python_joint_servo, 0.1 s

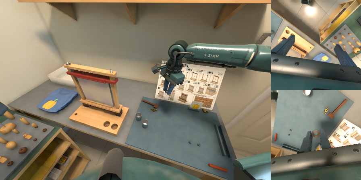R joints 103 50 -105 99 -83 84 -55, 477 -246 255, 0 -1 -100, 97 23 0, 22. L joints 125 73 -84 124 -57 115 -121, 290 300 440, 0 0 -100, 0 100 0, 110. Torso joints 432. Base. Camera 112 -14 608, 74 -13 -66, -17 -99 0
right.servo_j([1.800, 0.867, -1.828, 1.726, -1.442, 1.472, -0.968])
right.gripper.move(0.022)
left.servo_j([2.179, 1.278, -1.472, 2.166, -1.002, 2.010, -2.113])
left.gripper.move(0.110)
torso.move(0.432)
base.move(0.000, 0.000, 0.000)

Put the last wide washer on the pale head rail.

right.servo_j([1.827, 0.743, -1.780, 1.669, -1.391, 1.522, -0.925])
right.gripper.move(0.021)
left.servo_j([2.179, 1.279, -1.472, 2.165, -1.003, 2.010, -2.114])
